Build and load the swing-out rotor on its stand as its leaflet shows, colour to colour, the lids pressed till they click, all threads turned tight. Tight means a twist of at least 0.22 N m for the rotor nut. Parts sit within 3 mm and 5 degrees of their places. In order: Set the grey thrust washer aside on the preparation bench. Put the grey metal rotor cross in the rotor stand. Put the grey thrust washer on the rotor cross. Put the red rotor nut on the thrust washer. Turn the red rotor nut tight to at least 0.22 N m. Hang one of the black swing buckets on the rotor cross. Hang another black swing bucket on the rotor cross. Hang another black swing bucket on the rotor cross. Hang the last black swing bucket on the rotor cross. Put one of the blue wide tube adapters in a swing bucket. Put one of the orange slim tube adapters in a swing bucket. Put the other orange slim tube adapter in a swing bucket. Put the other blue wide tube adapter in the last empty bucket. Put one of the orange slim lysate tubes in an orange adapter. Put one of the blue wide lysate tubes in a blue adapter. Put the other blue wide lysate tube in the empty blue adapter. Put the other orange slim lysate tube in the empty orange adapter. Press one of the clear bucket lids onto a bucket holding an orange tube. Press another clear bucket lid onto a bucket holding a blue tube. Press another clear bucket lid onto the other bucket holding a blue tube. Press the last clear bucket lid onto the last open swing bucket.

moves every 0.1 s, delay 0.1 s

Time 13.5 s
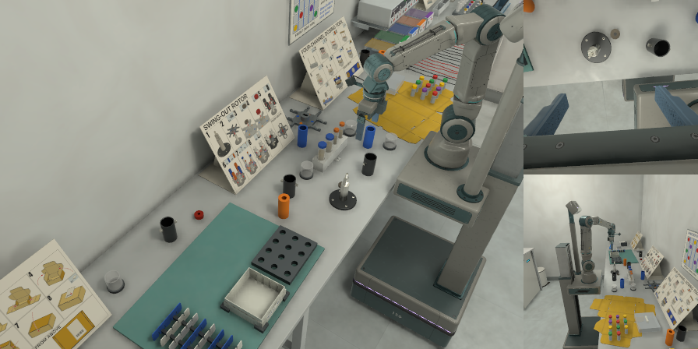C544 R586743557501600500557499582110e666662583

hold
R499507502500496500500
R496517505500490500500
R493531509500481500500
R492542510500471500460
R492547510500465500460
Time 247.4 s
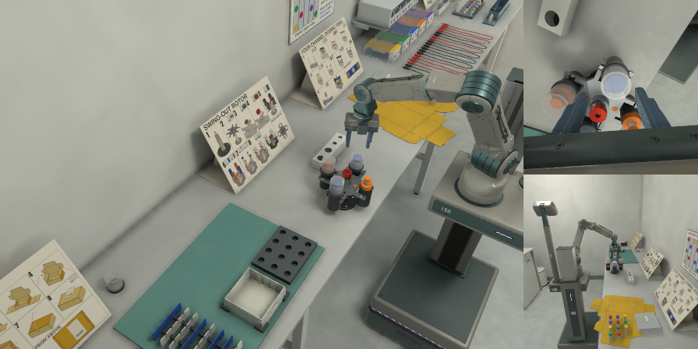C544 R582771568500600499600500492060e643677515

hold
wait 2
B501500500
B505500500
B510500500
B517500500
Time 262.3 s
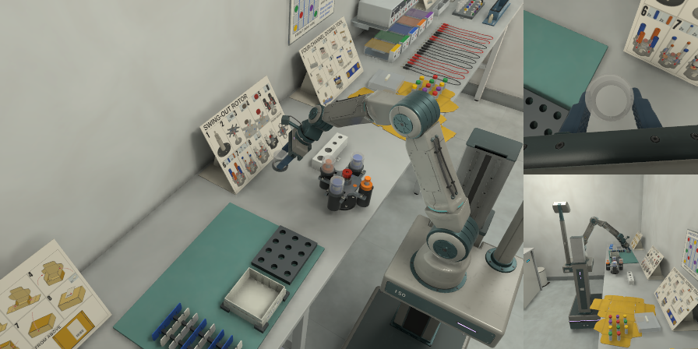C544 R515769543444583501502500600047e596673486

R570502496499490499500
R570502496499491499500
R570502496499491499500
R571502496499492499500
R571504496499492499500
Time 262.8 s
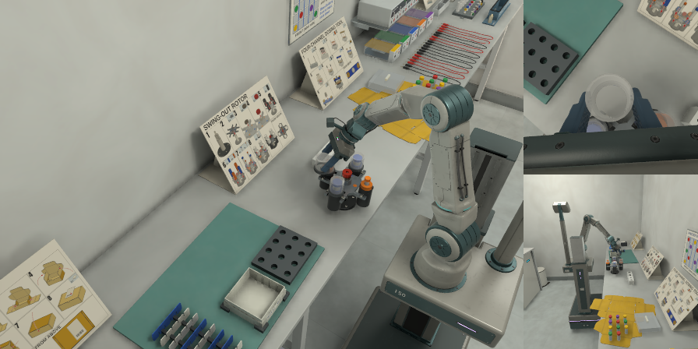C544 R547769541444583493487500599047e612667483

R571505496499493499500
R567507497499494499500
R553509498499496499500
R536510499500497499500
R518508500
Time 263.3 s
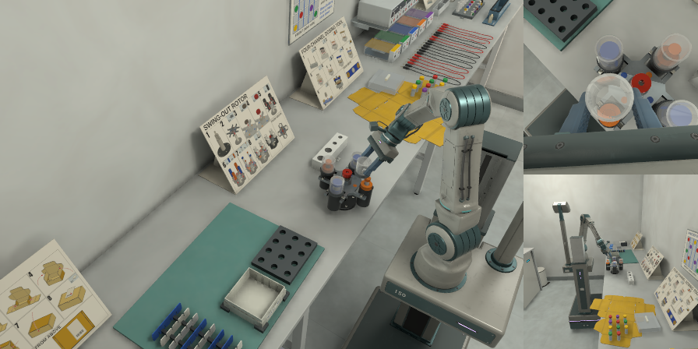C544 R584772539446583485474500597047e621666482

hold
hold
hold
hold
hold
R498505499500500501500
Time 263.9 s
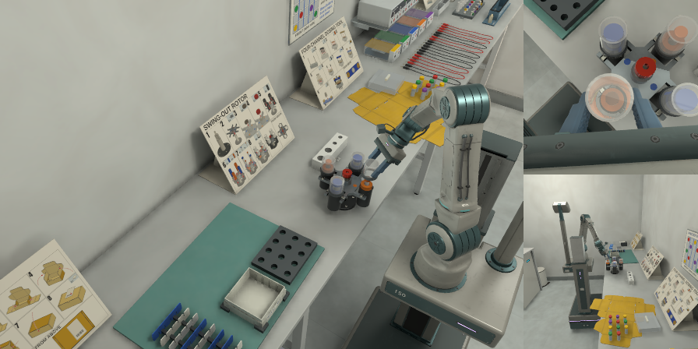C544 R588774539447583485473500596047e622666484

R497511499501500502500
R498517499502500503500
R500519498503500504500
R501519498503500504500
R501517499502500503500
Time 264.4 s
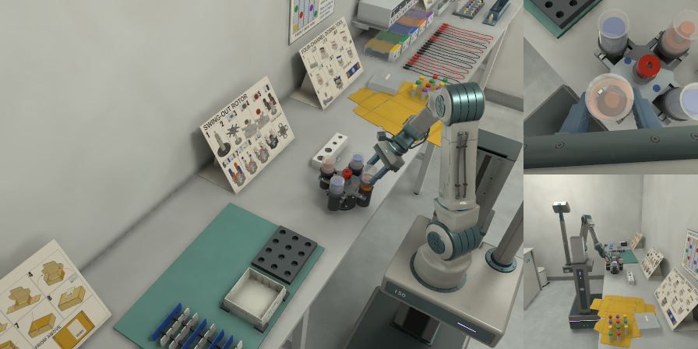C544 R588781539443581487473496596047e620667488

R500513500
R499508500
R498505501
R497503502
R497502502499500499500
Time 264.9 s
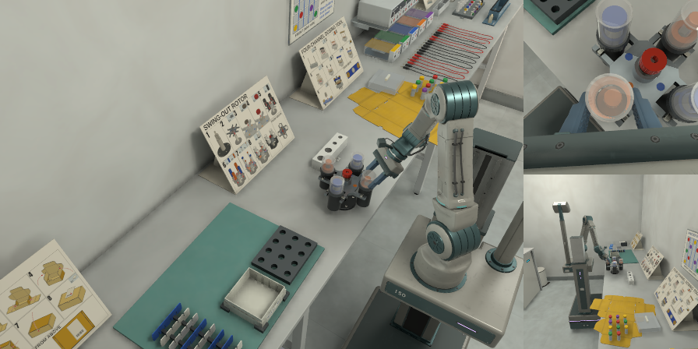C544 R587787539441580488473494596047e619669493

R498502501498500497500
R500502500497500495500
R501502499497500495500
R501502499498500497500
hold
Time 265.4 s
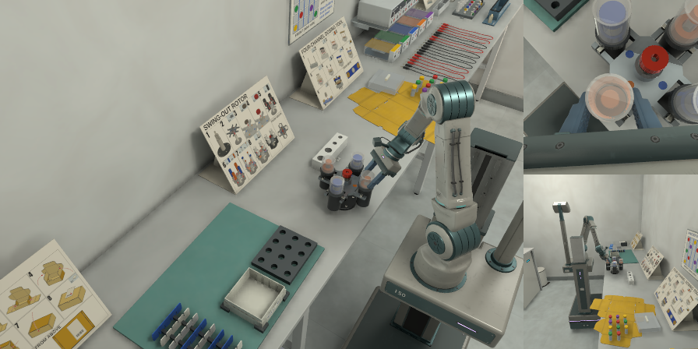C544 R587788539447583485473500596047e617670493

hold
hold
R500502500
R500504500
R500506500
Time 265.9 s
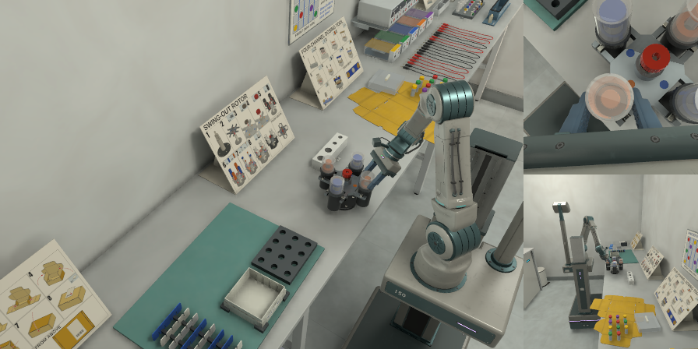C544 R587788539447583484473501596047e617670494

R500506500
R500506500
R500508500500500499500
R500510500
R500511500
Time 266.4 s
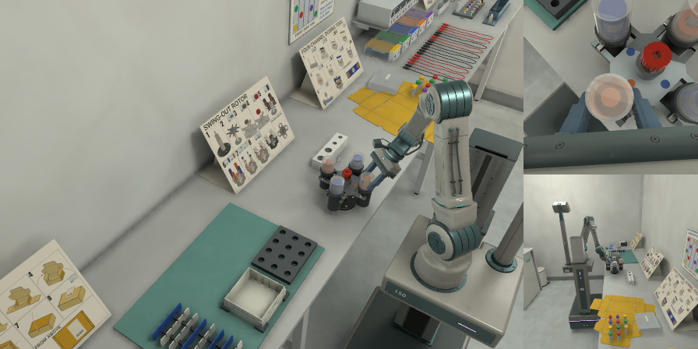C544 R587789539446583484472501596047e616671495

hold
hold
hold
R499505500
R499501500500501498512
hold
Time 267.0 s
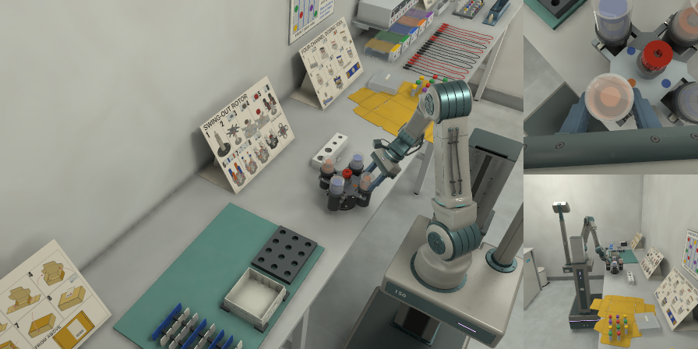C544 R587790539446583484472501596047e616671496

R499500500
hold
R500497500500500500520
R500488500
R500477500
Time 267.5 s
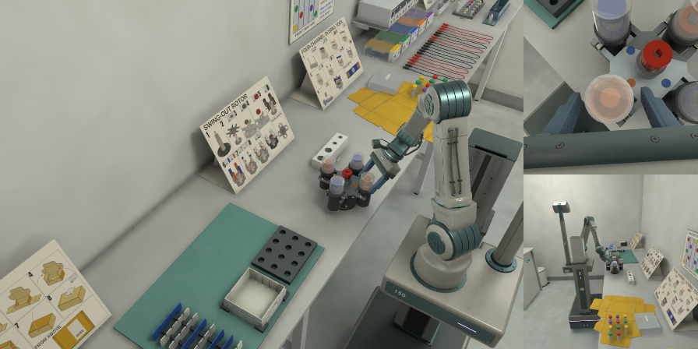C544 R587790539447583484473501596079e616671495

R500467500
R500460500
R500452500
R500449500
R500457500
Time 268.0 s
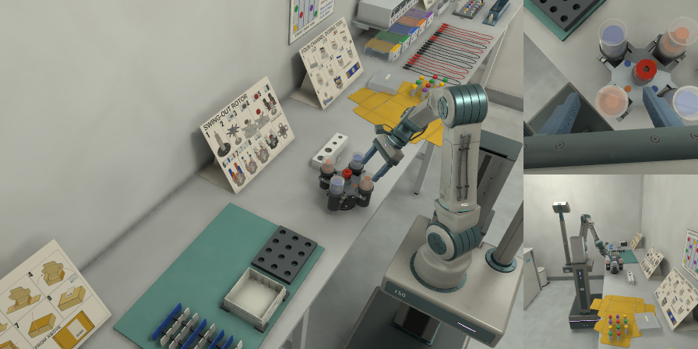C544 R587772539447583484473501596079e621666482

R500470500
R500485500
hold
hold
hold
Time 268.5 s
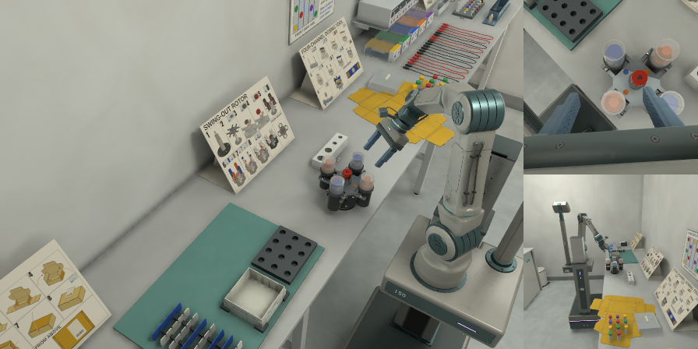C544 R587758539447583484473501596079e625663474

hold
hold
hold
hold
hold
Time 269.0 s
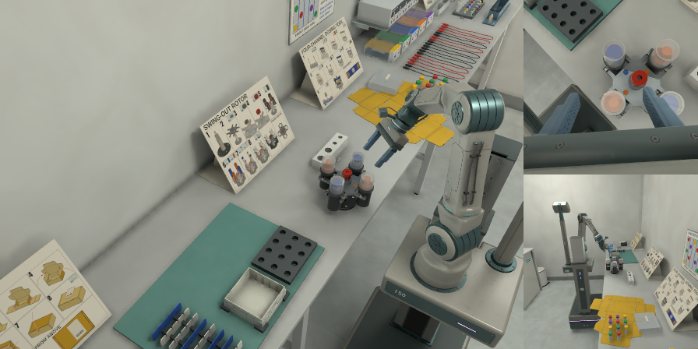C544 R587759539447583484473501596079e625663474

hold
hold
hold
hold
hold
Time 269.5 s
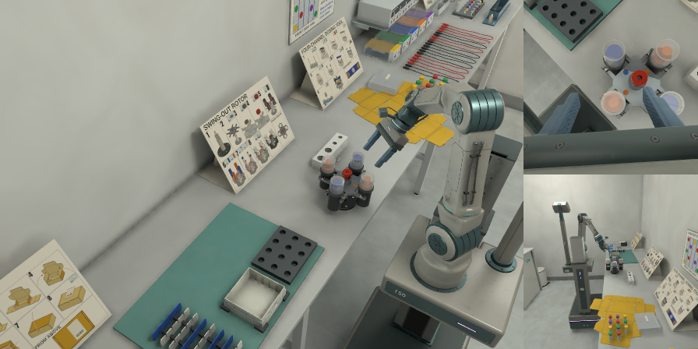C544 R587759539447583484473501596079e625663474

done
